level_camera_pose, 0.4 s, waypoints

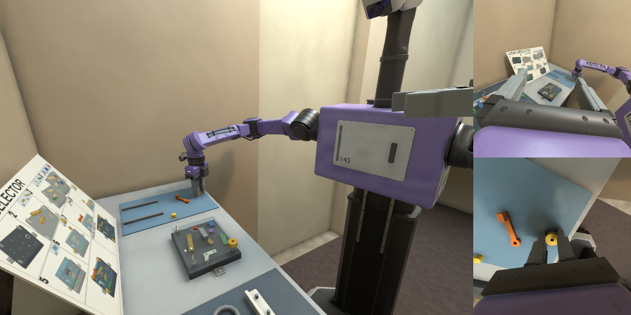R -165 414 835, 0 100 0, 47 0 88, 23. L 231 27 309, -89 9 45, 45 3 89, 94. Base. Camera 429, -1 31 95, 100 2 0
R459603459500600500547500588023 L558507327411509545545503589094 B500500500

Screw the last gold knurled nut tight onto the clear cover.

R459598458500600500545500589000
